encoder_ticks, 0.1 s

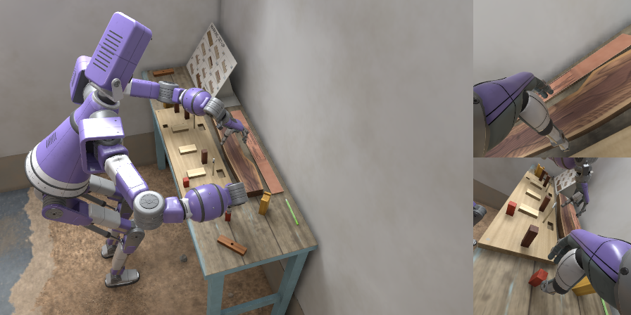R joints 115 80 -88 87 124 -70 -71, 473 -384 877, -1 0 -100, 34 94 0, 44, tips 15 17 125, 23 77 125, 6 76 125, -10 40 66. L joints 98 10 -64 83 32 -90 60, 610 -36 860, -5 0 -100, -100 0 5, 93, tips 15 7 124, 24 -101 125, 6 -101 125, -10 -40 66. Torso joints 345. Base. Camera 109 -1254 2107, 28 64 -72, 94 -33 7
3354,2955,1048,3037,3456,1251,1243,44,15,17,125,23,77,125,6,76,125,-10,40,66,3160,2157,1320,2995,2415,1021,2726,93,15,7,124,24,-101,125,6,-101,125,-10,-40,66,345,0,0,2048

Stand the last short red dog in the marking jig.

3333,2956,1043,3041,3456,1280,1240,35,15,22,125,23,72,125,6,71,125,-10,41,66,3160,2157,1320,2995,2414,1021,2726,93,15,7,124,24,-101,125,6,-101,125,-10,-40,65,345,0,0,2048
